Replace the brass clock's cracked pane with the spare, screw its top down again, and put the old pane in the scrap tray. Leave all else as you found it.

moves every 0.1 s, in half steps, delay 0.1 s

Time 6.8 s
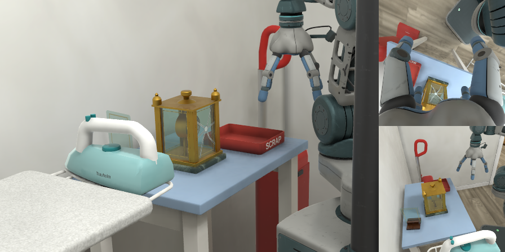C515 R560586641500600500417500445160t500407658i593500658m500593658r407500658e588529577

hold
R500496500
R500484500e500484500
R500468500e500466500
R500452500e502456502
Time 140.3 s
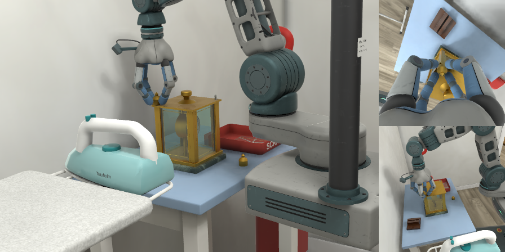C515 R474592664500600500568500573028t500476657i524500657m500524658r477500657e525507618

R500500500498378502500i501500500
R500500500498378500500
R500500502500380500500
R500500500500380500500r499500500
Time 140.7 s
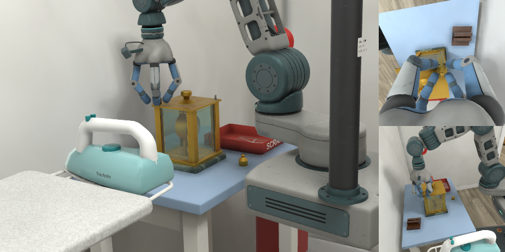C515 R474592664500600500485500599030t500475657i525500657m500525658r476500657e528507621

R500500500500378500500
R500500500498378500500
R500500500498378500500
R502500500500380500500
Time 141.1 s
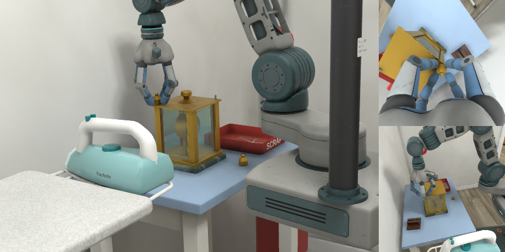C515 R474592664500600500414500551030t500475657i525500657m500525658r475500657e529507623

R500500500500380500500
R500500500498378500500
R500500500498378500500
R500500500500378500500
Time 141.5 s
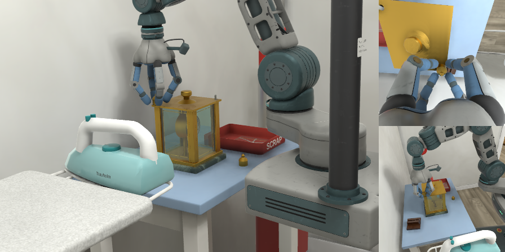C515 R474592664500600499406500465030t500475657i525500657m500525658r475500657e531508625

R500500500500378500500
R500500500500378500500
R500500500498380502500
R500498500498380502500
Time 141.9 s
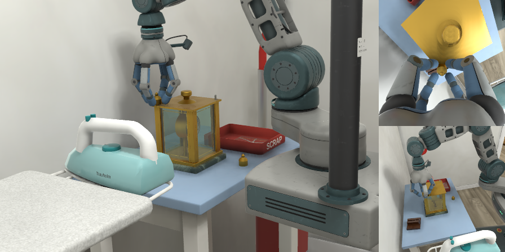C515 R474592664500600500468500405030t500475657i525500657m500525658r475500657e532509626

R500498500500382500500
R500500500500404500500
R502502500500432500500
R500500500500464500500
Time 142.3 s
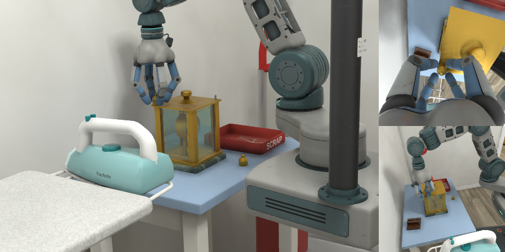C515 R474592664500600500542500409030t500475657i525500657m500525658r475500657e533510628

hold
hold
hold
R502500502500504500500t500504500i495500500m500494499r504500500
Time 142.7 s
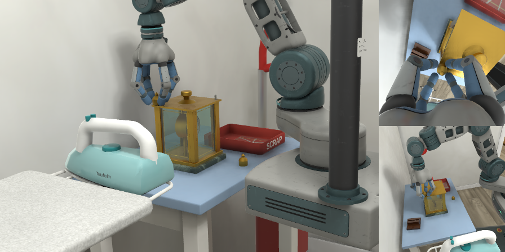C515 R474592664500600500551500414030t500475657i525500657m500525658r475500657e533510628

R500500500500508500500
R500500500500510500500t500504500m500495500
R500500500500510500500t500504500i495500500m500499500r504500500e505504505
R500500500500514500500t500499500i501500500m500501500
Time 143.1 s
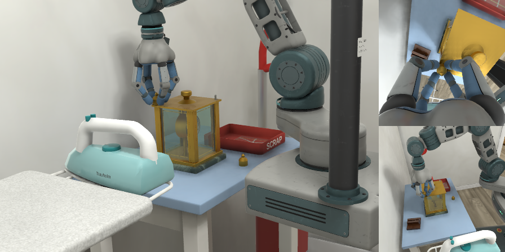C515 R474592664500600500546500411023t500479657i521500658m500521658r478500657e533510628

R500500500500520500500r501500501
R500500498500538500500t500505498i493500497m500492497r506500497
R500500500500560500500t500508497i488500495m500488495r510500495
R502500502500586500500t500509496i486500494m500487494r511500494
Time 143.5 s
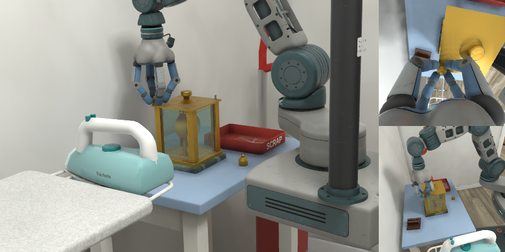C515 R474592664500600500526500403020t500480657i520500657m500519657r480500657e534510628

R500498500502604500500t500509496i486500494m500487494r512500494
R500498500502614500500t500510496i485500493m500485493r513500493
R500498500500618500500t500511495i483500491m500483491r515500492
R500498500500618500500i483500491r516500492
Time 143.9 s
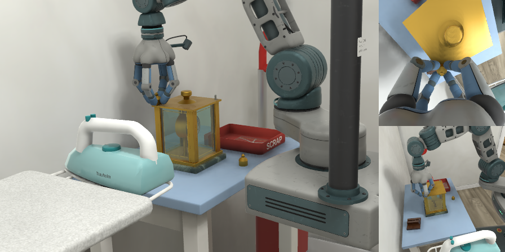C515 R474592664500600500452500412018t500481657i519500657m500519657r481500657e533509627

R500498500500618500500
R500498500502618500500
R500498500502616500500
R500498500500616500500
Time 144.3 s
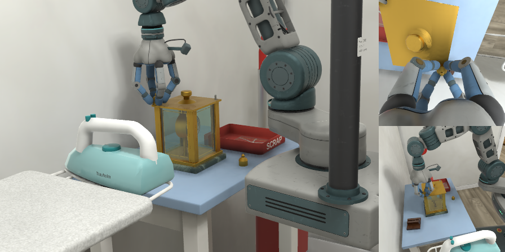C515 R474592664500600500402500479018t500481657i519500657m500518657r481500656e532508625

R500498500500618500500
R500498500500618500500
R500498500500616500500
R500496500500616500500
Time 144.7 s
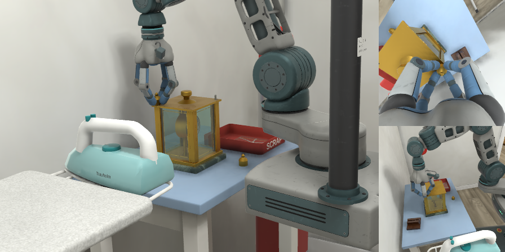C515 R474592664500600500420500560018t500481657i519500657m500518657r481500656e530507623

R500496498500618498500e495498493
R500498498502618498500
R500498500502616500500
R500496498502618500500
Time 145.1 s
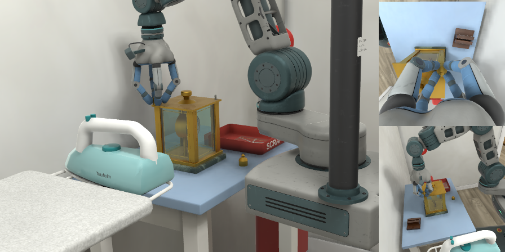C515 R474592664500600500493500600018t500481657i519500657m500518657r481500657e528507621

R500496500500618500500
R500498500500616500500
R500496498502616500500
R500496500502618500500
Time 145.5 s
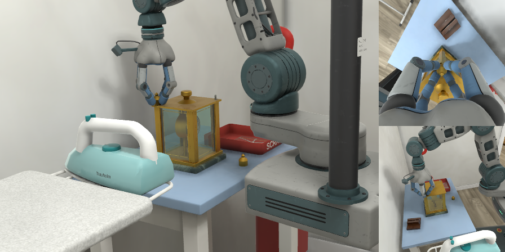C515 R474592664500600500571500570018t500481657i519500657m500518657r481500657e526507619

R500496500500614500500
R500496500500592500500
R500496500502566500500
R500496500502536500500
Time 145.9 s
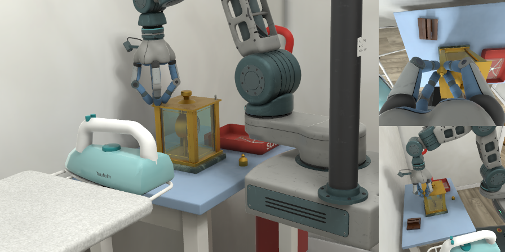C515 R474592664500600500600500504018t500481657i519500657m500518657r481500657e524506616

Ri483500491m499483491r515500492
R500496500500502500500m499483491
Rt500509496i485500493m499485493r512500494
Rt500508496i488500494m499488494r509500495
Rt500506497i491500496m499491496r507500497
R500496500500496500500t500502499i497500499m500497499r503500499
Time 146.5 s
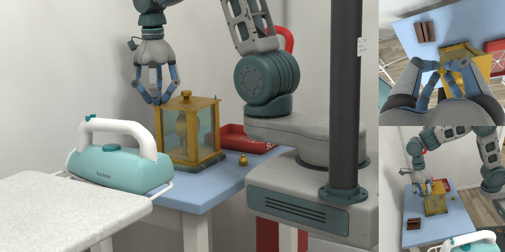C515 R474592664500600500600500494019t500481657i519500657m500519657r481500657e523506615

R500498500500490500500t500499500i501500500m500501500r499500500
R500498500500476500500t500497500i503500500m500503500r497500500e508500509
R500498500498456500500t500497499i503500499m500503499r497500499
R500500500498424500500t500497499
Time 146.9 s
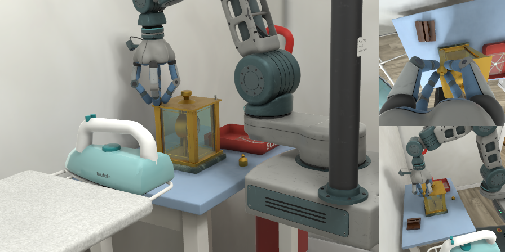C515 R474592664500600500600500502023t500479657i521500658m500521658r479500657e524506616

R500500500500396500500t500498500i502500500r499500500
R500500500500382500500m500502501r499500501
R502500500498378500500t500499501i502500501m500502501r499500501
R502500500498378500500r499500501
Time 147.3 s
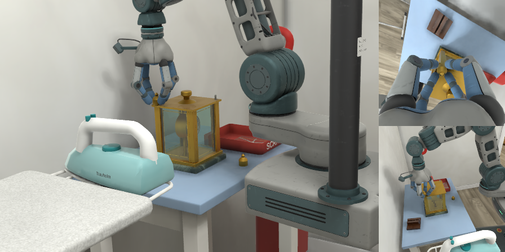C515 R474592664500600500576500565028t500476657i523500657m500523657r477500657e526506618

R500500500500378500500i501500500r499500500
R500500500500378500500
R500500500498378500500r499500500
R500500500498378500500
